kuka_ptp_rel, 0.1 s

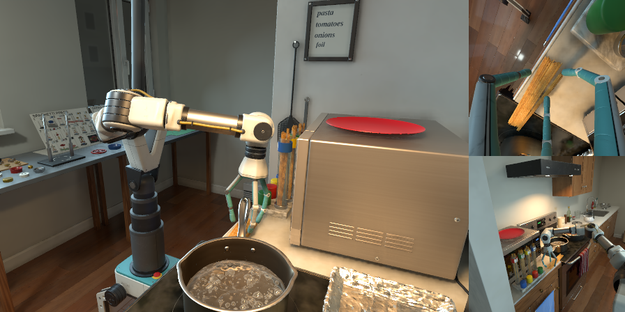R joints 118 38 -120 71 -72 87 -157, 643 -257 937, -4 -10 -99, 100 7 -5, 74, tips 0 -44 199, 37 22 200, -38 22 199. Torso joints 276. Base. Camera 949 -994 1384, -41 86 -29, 90 44 2

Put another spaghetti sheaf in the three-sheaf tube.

PTP_REL {A1 -0.21, A2 -0.14, A3 0.03, A4 -0.93, A5 0.00, A6 0.11, A7 -0.73}
